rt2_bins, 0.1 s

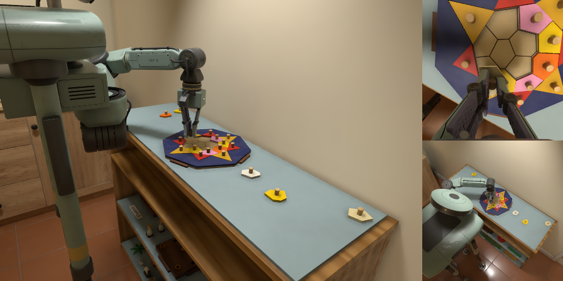R 529 50 83, 0 0 -100, 63 -77 0, 11. Base. Camera 71 -745 457, 52 75 -41, 84 -55 5

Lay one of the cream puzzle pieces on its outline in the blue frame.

0 128 131 123 127 128 131 255 128 128 128
